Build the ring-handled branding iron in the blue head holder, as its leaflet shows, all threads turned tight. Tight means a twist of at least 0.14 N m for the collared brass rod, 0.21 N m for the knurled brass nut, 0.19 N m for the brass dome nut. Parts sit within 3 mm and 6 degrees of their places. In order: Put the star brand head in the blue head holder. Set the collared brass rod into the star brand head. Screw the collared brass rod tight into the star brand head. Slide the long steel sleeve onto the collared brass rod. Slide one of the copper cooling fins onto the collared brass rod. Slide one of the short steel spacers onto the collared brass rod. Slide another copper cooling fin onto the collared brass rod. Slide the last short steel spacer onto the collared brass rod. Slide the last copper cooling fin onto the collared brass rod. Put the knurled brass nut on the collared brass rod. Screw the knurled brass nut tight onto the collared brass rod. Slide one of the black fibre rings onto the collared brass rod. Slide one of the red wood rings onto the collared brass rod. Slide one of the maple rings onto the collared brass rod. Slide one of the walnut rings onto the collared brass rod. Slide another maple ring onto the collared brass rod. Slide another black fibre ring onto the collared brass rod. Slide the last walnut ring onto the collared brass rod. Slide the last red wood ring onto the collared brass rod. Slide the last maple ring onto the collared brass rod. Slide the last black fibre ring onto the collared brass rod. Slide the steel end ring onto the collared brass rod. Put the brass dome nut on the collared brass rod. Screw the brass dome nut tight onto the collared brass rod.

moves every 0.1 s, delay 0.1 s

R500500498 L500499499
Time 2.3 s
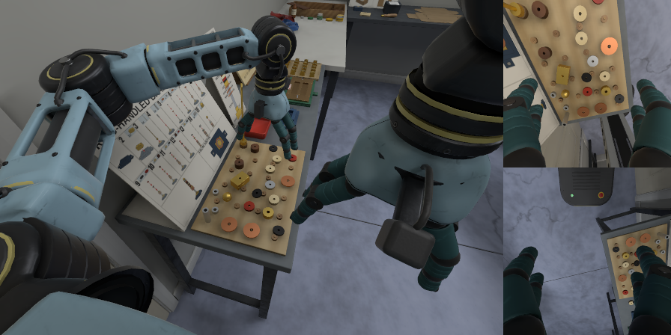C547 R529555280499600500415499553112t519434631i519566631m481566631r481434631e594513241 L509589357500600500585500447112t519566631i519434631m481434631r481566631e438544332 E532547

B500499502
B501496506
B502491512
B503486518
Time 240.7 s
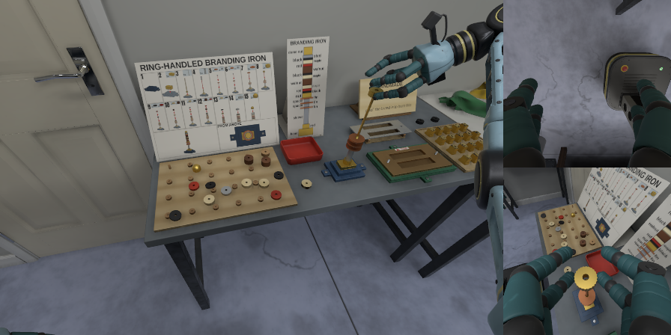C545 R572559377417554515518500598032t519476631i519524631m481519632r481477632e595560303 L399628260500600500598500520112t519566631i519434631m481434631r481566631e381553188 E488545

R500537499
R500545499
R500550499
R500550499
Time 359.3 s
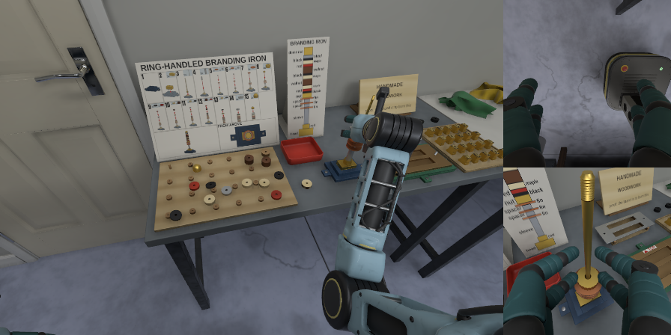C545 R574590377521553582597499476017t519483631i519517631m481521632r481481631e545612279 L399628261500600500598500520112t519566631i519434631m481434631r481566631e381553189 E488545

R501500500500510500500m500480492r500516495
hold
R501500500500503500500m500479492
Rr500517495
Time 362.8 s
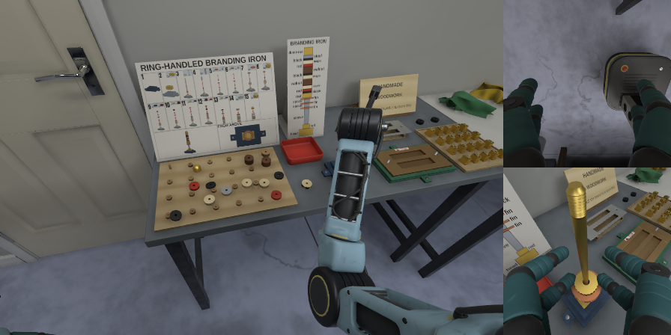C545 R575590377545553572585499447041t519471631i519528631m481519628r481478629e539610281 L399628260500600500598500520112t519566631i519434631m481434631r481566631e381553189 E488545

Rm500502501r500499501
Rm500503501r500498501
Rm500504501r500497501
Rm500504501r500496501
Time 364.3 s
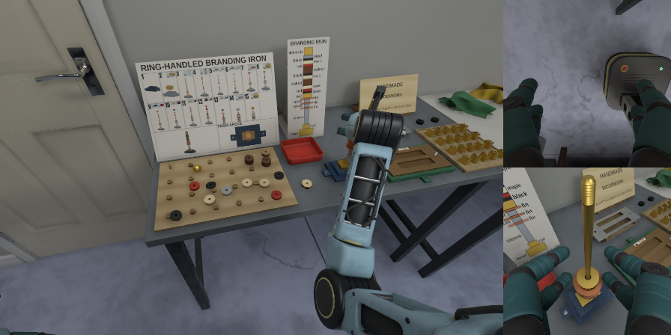C545 R575590377533553578592500461039t519472631i519528631m481527631r481473631e542611280 L399628260500600500598500520112t519566631i519434631m481434631r481566631e381553189 E488545

R502500499501474500500
R502500499501483500500m500501500
hold
hold
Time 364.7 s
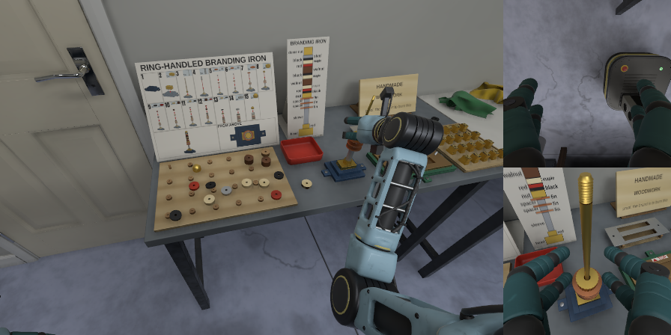C545 R574590378506553585600500493039t519472631i519528631m481527631r481473631e549613280 L399628260500600500598500520112t519566631i519434631m481434631r481566631e381553189 E488545

hold
hold
Rt500505500i500495500m500495500r500505500
hold
Rt500505500r500505500
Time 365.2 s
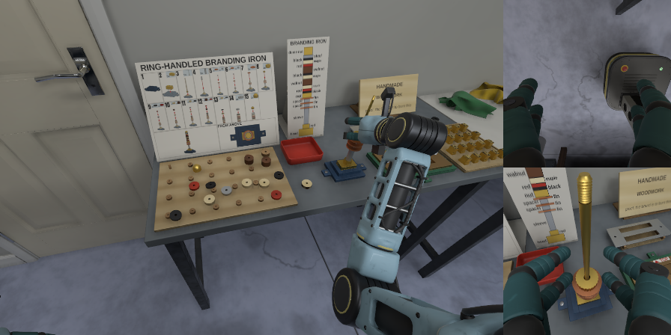C545 R574590377505553585600500494035t519475631i519526631m481526631r481475631e550613280 L399628260500600500598500520112t519566631i519434631m481434631r481566631e381553189 E488545

Rt500501500i500499500m500499500r500501500
Rt500507498i500490498m500491498r500510498
Rt500513495i500481493m500481493r500520493
Rt500517494i500476490m500475490r500525490
Rt500496502i500505502m500500501r500500501
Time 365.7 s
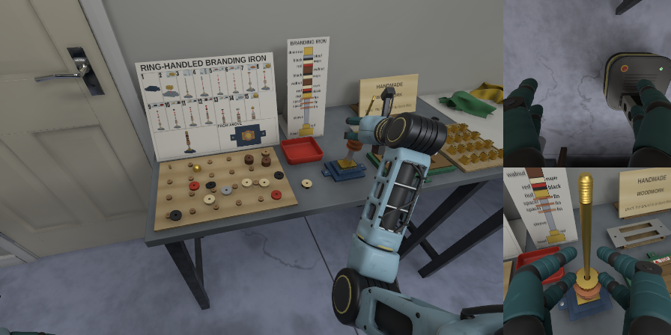C545 R574590378505553585600500494016t519484629i519515629m481521630r481479631e550613280 L399628260500600500598500520112t519566631i519434631m481434631r481566631e381553189 E488545

hold
hold
Rt500498501i500505502m500497500r500504499
Rm500496500r500505499
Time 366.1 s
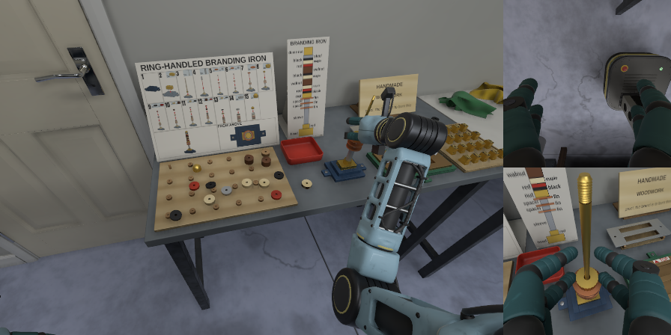C545 R574590377505553585600500494021t519481631i519518630m481522631r481478632e550613280 L399628261500600500598500520112t519566631i519434631m481434631r481566631e381553189 E488545

Rm500495500r500506499
Rr500506499
Rm500494499
Rr500507498
Rm500494498
Rm500493498r500508498
Rr500509497
Rm500492498
R501500500r500510497
hold
R501500501m500491497r500510497
Rr500511497
Rm500490497
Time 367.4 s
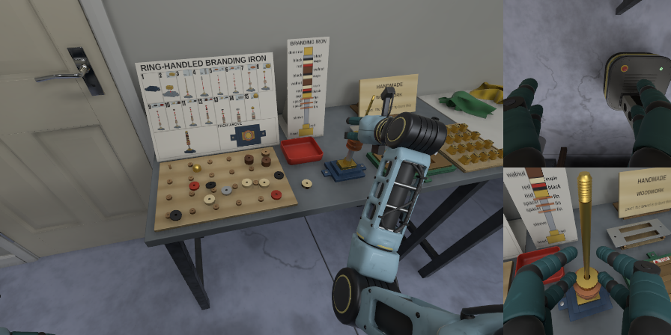C545 R574590378505553585600500494021t519481631i519518631m481520632r481479632e550613280 L399628261500600500598500520112t519566631i519434631m481434631r481566631e381553189 E488545

Rr500512496
Rm500490497
Rm500494498r500507498
Rt500506498i500492497m500489496r500512496
Rt500513495i500482493m500479492r500521492
R501500499t500518492i500473487m500469485r500531485
Rt500514493m500469484r500532484
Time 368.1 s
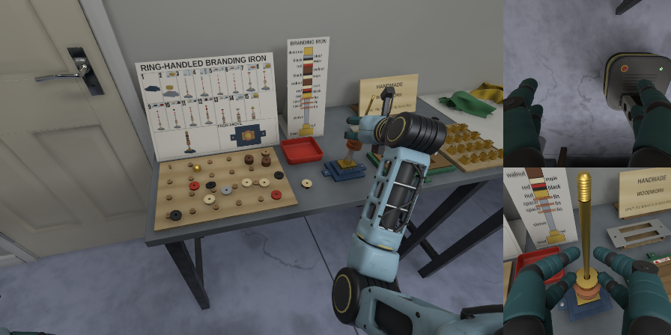C545 R574590378505553585600500494008t519487629i519512628m481520631r481479631e550613280 L399628261500600500598500520112t519566631i519434631m481434631r481566631e381553189 E488545

Rt500506497i500490495m500473487r500528487
Rt500491504i500513506m500496500r500505500
Rt500490504r500506499
Ri500512505m500495500r500507500
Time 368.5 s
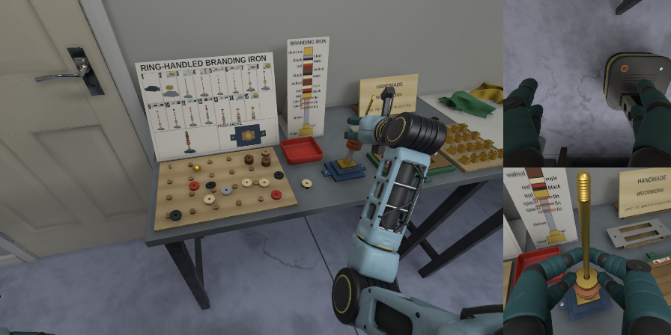C545 R574590378505553585600500494002t519489629i519508628m481520631r481479632e550613280 L399628261500600500598500520112t519566631i519434631m481434631r481566631e381553189 E488545

Rm500493499r500509499
Rt500499501m500492499r500510498
Ri500501500m500491498r500511497
Rt500501500m500490498r500511497
Rt500502499i500496499m500491497r500510497
Rt500508497i500487495m500483494r500518493
Rt500513495i500479491m500474489r500527489
